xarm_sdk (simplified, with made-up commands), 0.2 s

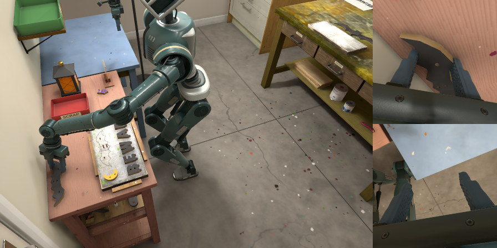R 285 -389 228, 0 0 -100, -1 -100 0, 70. L 615 440 16, 15 25 -96, -88 47 -1, 49. Base. Camera 190 1178 1027, -14 -65 -74, -98 20 1
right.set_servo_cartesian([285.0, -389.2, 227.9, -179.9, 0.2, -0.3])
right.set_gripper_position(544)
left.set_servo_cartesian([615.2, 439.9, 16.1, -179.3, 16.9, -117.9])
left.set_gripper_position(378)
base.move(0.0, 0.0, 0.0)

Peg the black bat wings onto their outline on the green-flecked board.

right.set_servo_cartesian([285.2, -389.2, 227.7, -179.9, 0.2, -0.3])
left.set_gripper_position(301)
base.move(0.0, -0.1, 0.0)
